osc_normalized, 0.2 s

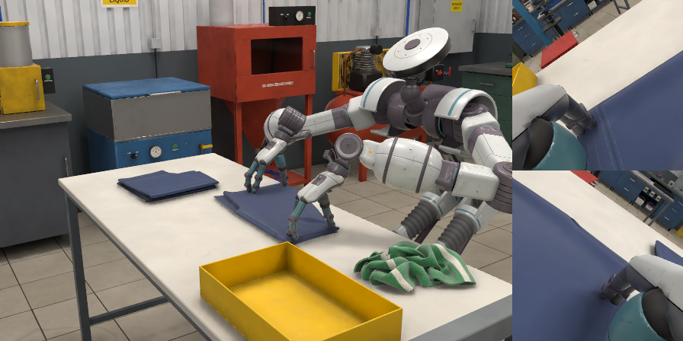R 691 -180 22, 0 0 -100, 100 1 0, 119, tips 22 -11 152, 30 128 154, 6 133 154. L 811 229 27, 0 -1 -100, -100 0 0, 119, tips 21 14 152, 30 -129 154, 6 -131 155. Base. Camera 1753 1447 658, -50 -81 -29, -85 53 -1

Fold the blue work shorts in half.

[-0.018, 0.000, -0.004, 0.000, 0.000, 0.000, -0.98, -0.006, -0.025, -0.004, 0.000, 0.000, 0.000, 0.000, -0.007, -0.001, -0.016, -0.003, 0.001, 0.000, 0.000, 0.000, -1.00, 0.000, 0.000, 0.000, 0.000, 0.000, 0.000, 0.000, 0.000, 0.000, 0.000, 0.000, 0.000]
